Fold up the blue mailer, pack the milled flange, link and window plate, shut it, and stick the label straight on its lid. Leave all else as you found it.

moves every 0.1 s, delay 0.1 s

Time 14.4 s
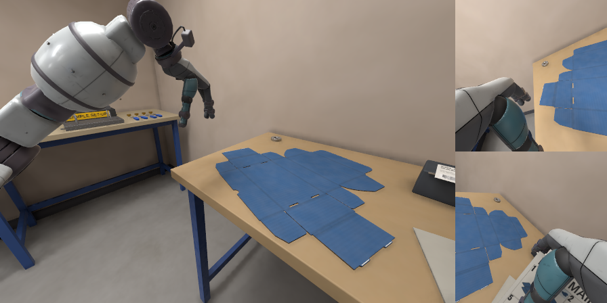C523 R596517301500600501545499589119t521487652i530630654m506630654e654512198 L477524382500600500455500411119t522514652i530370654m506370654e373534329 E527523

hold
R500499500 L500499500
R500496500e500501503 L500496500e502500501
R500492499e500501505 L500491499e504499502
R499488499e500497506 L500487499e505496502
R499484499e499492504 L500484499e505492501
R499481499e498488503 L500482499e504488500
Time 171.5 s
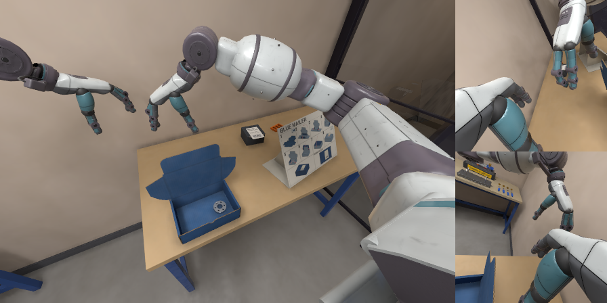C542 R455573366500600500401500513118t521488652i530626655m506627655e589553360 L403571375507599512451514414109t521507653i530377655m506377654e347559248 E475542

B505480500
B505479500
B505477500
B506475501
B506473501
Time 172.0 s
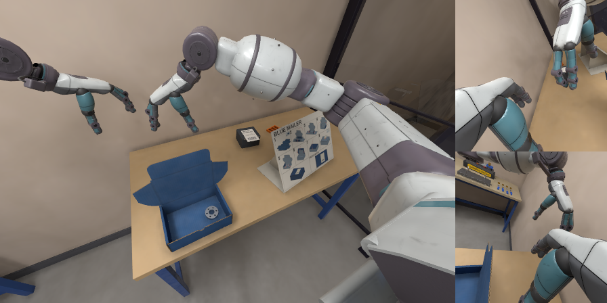C542 R455574366500600500401500513118t521488652i530626655m506627655e589553359 L403571375507599512451514414109t521507653i530377655m506377654e347559248 E475542

B506472500
B507470500
B508468500
B508467500
B508466500
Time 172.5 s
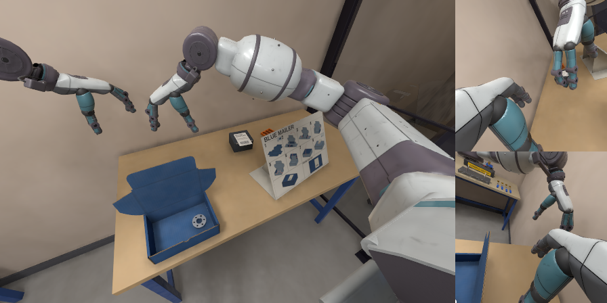C542 R455573366500600500401500513118t521488652i530626655m506627655e589553360 L403571375507599512451514414109t521507653i530377655m506377654e347559248 E475542

B508465500
B508464501
B508463501
B509461500
B509461500
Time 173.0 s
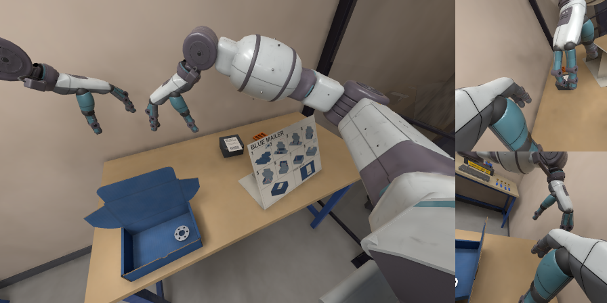C542 R455573366500600500401500513118t521488652i530626655m506627655e591553361 L403571375507599512451514414109t521507653i530377655m506377654e348559249 E475542

B510460500
B510460500
B509459500
B509459501
B510459501
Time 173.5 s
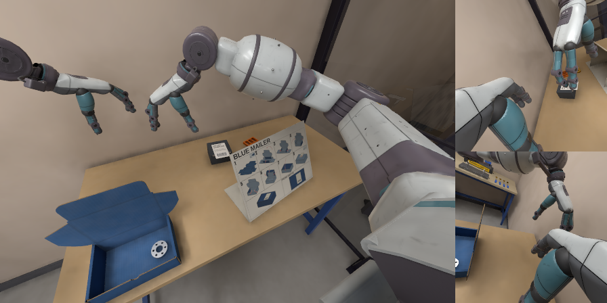C542 R455574366500600500401500513118t521488652i530626655m506627655e591553361 L403571375507599512451514414109t521507653i530377655m506377654e348559249 E475542

B510459500
B509458500
B509458500
B510459501
B510460500
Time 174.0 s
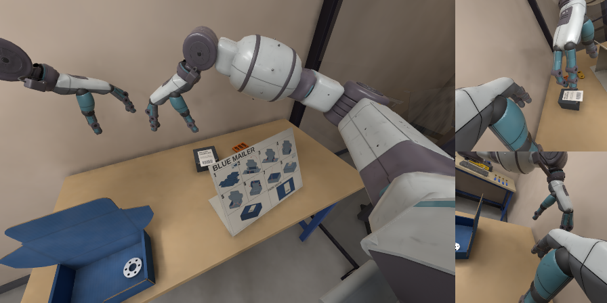C542 R455574366500600500401500513118t521488652i530626655m506627655e591553361 L403571375507599512451514414109t521507653i530377655m506377654e348559249 E475542

B509460500
B509460500
B509461501
B509462501
B509463500
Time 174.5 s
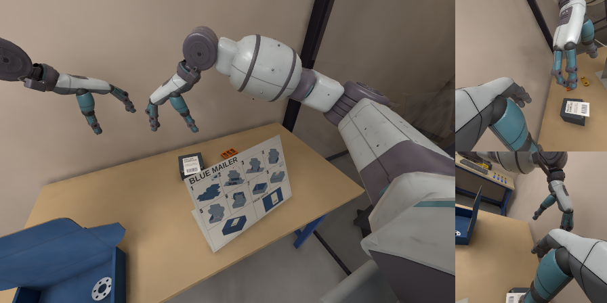C542 R455574366500600500401500513118t521488652i530626655m506627655e589553359 L403571375507599512451514414109t521507653i530377655m506377654e346559248 E475542

B508464500
B508465500
B508467500
B508468500
B507469500
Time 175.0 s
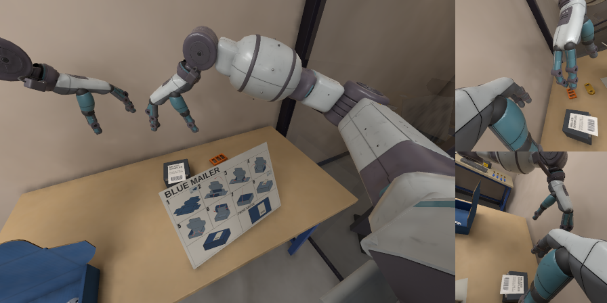C542 R455574366500600500401500513118t521488652i530626655m506627655e589553359 L403571375507599512451514414109t521507653i530377655m506377654e346559248 E475542

B507470501
B506472501
B506474500
B506476500
B505478500
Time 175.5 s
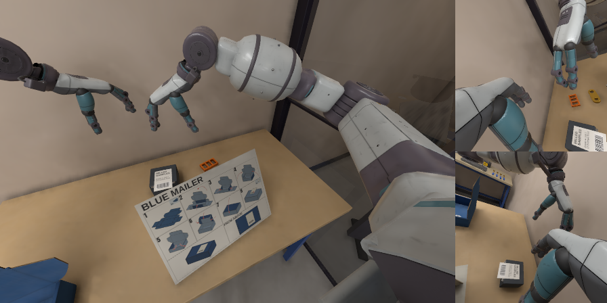C542 R455574366500600500401500513118t521488652i530626655m506627655e589553359 L403571375507599512451514414109t521507653i530377655m506377654e346559247 E475542

B504479500
B504481500
B504483500
B504485500
B503487500
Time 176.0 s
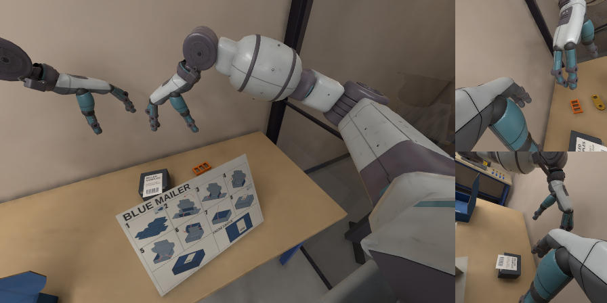C542 R455573366500600500401500513118t521488652i530626655m506627655e589553360 L403571375507599512451514414109t521507653i530377655m506377654e347559248 E475542

B503490500
B502492500
B501494500
B501496500
hold
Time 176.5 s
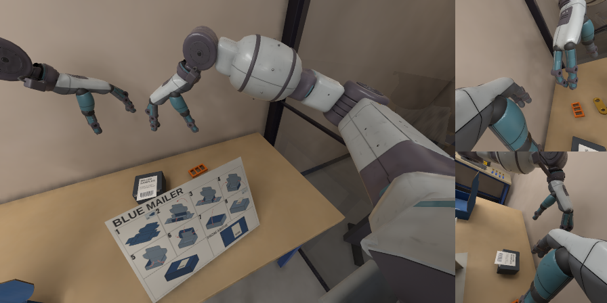C542 R455574366500600500401500513118t521488652i530626655m506627655e589553359 L403571375507599512451514414109t521507653i530377655m506377654e346559247 E475542

hold
hold
hold
hold
hold
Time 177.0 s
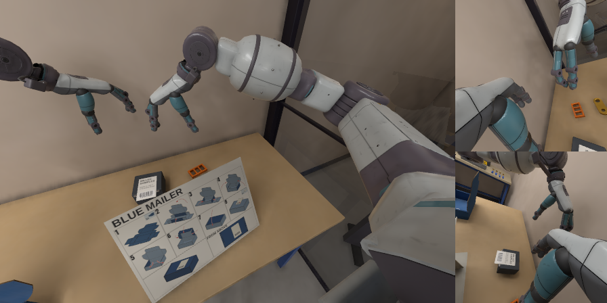C542 R455574366500600500401500513118t521488652i530626655m506627655e589553359 L403571375507599512451514414109t521507653i530377655m506377654e347559248 E475542

hold
hold
hold
R508522505500491500500 L516520508499504501500
R517544510500483500500 L532540517498507502500
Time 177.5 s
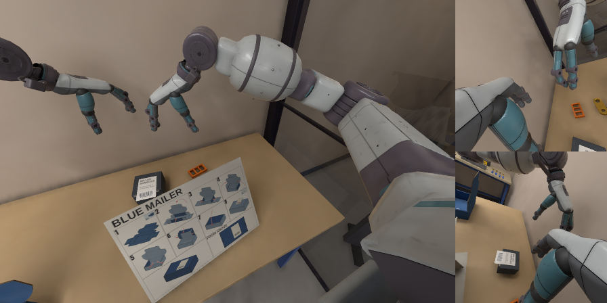C542 R456576367500600500400500508118t521488652i530626655m506627655e591555360 L406573376507599512449514415109t521507653i530377655m506377654e348560250 E475542

R523557515499479500500 L542552522497508502500
R522554517500479501500 L542547524498508502500
R521553515500479501500e510521491 L540546521498509502500e521516529
R520553511500479500500e506520493 L538549518498509502500e523516529
R519552510500479500500e502520494 L537547518498508502500
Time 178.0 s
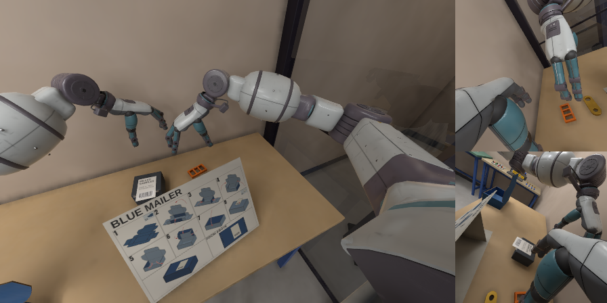C542 R467605374500600500405500469118t521488652i530626655m506627655e597568354 L427599387504600506436507424109t521507653i530377655m506377654e358570265 E475542

R519554511500479499500 L538548519498508502500
R520555514500479499500 L540549521498508502500
R519550513500481500500 L540549522498509502500
R513531508500488500500 L539548521499509502500
L536544518499508502500e533515526
